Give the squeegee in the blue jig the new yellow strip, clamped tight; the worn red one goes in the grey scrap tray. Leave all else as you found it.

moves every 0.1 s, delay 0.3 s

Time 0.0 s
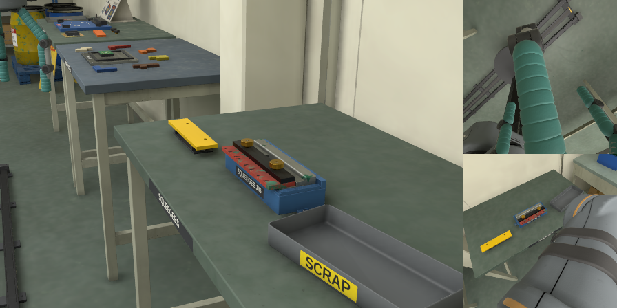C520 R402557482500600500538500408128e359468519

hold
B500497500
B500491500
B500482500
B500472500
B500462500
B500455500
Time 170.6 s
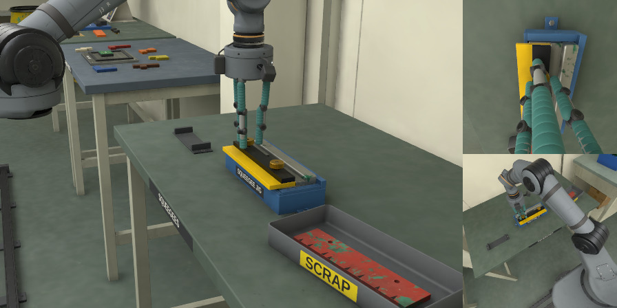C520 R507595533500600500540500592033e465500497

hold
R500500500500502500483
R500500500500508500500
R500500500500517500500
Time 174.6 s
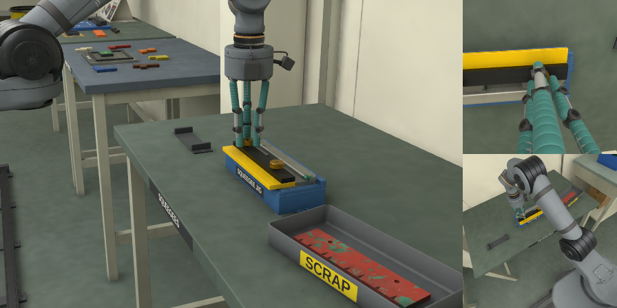C520 R507595533500600500416500554025e463496503

R500500500500502500500
hold
hold
R500500500500492500510
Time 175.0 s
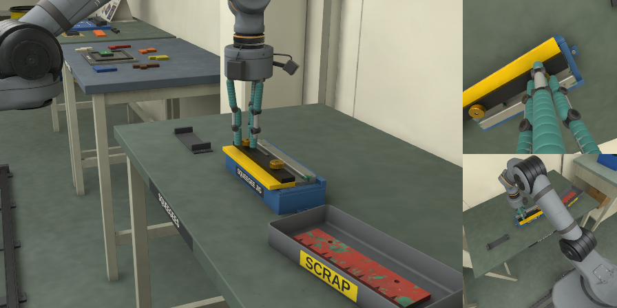C520 R507595533500600500444500583025e463496503

R500500500500482500508
R500500500500468500500
R500500501500455500500
R500500500500449500500
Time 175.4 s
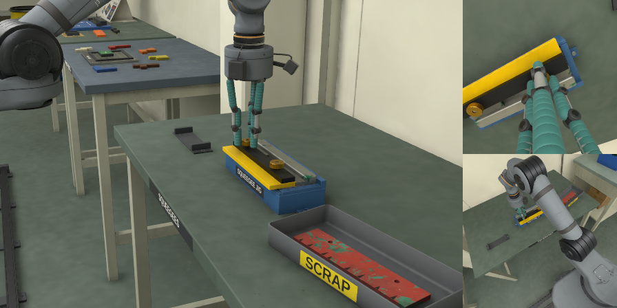C520 R507595533500600500437500578028e463496503

R500500500500448500500
R500500500500448500500
R500500500500448500500
R500500500500448500500
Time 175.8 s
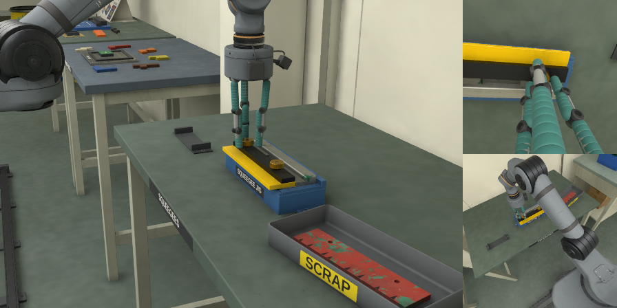C520 R507595533500600500405500533033e463496503

R500499500500448500500
R500499500500448500500
R500500500500448500500
R500500500500448500500
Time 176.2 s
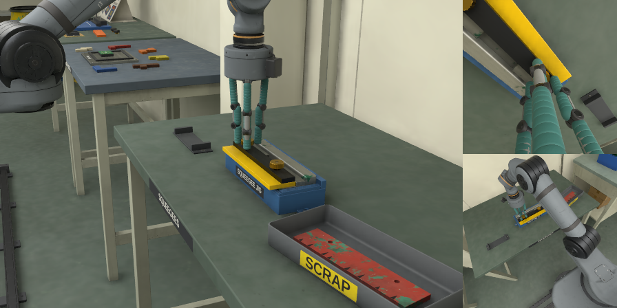C520 R507595533500600500410500457033e464497502

R500500500500448500500
R500500500500448500500
R500500500500448500500
R500500500500448501500
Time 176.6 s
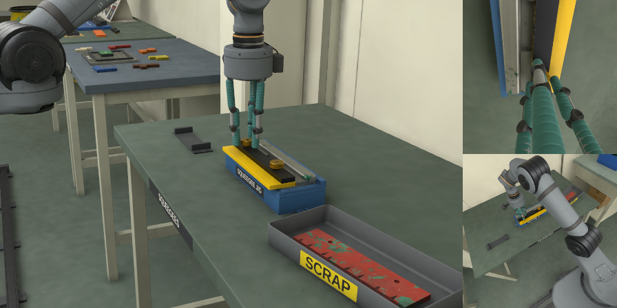C520 R507595533500600500465500406033e464497501

R500500500500448501500
R500501500500448500500
R500501500500448500500
R500500500500448500500
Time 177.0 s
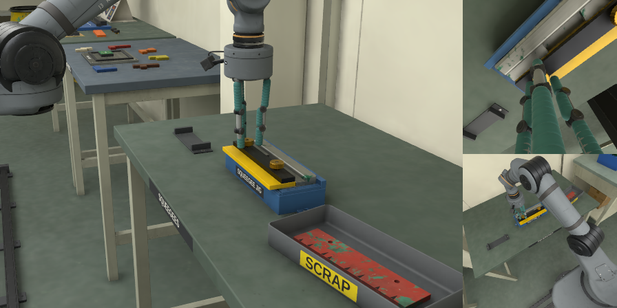C520 R507595533500600500541500409033e464498500

R500500500500448500500
R500500500500448500500
R500500500500448500500
R500500500500448500500
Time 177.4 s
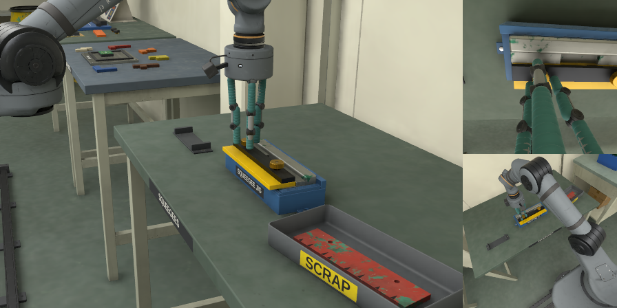C520 R507595533500600500593500463033e465499499

R500500500500448500500
R500500499500448500500
R500500500500451500500
R500500500500469500500
